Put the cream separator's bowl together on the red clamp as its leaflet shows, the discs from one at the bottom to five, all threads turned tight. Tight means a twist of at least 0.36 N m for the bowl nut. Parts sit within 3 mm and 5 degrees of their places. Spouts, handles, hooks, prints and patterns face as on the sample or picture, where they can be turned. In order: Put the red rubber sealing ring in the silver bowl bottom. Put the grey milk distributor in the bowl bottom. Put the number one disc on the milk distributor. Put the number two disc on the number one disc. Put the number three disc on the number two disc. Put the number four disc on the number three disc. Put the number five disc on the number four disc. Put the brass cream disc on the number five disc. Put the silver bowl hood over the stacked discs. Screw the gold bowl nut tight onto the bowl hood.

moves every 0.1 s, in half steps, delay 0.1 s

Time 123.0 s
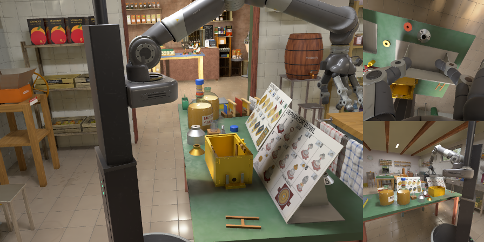C519 R638577512500600500520500402050t500462676i530623658m500535678r470622659e548477541

R498592506
R501598498
R501600496
R503598492499498497500
R502598489
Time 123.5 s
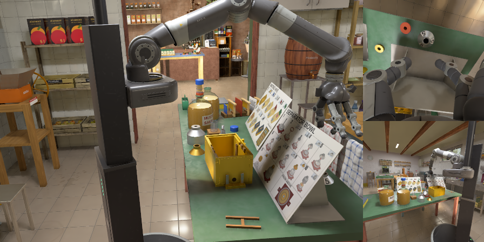C519 R637603513499600500521500402050t500462676i530623658m500535678r470622659e553488542

R501598491
R501598491
R503592492
R502574494
R501550496
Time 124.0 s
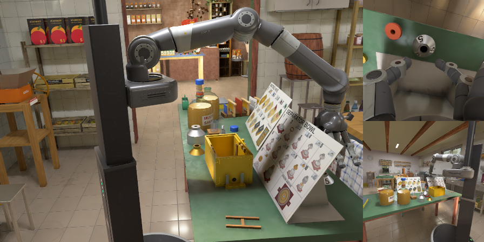C519 R638631511500600500521500402050t500462676i530623658m500535678r470622659e560508538

R498524499
hold
hold
hold
R500500500
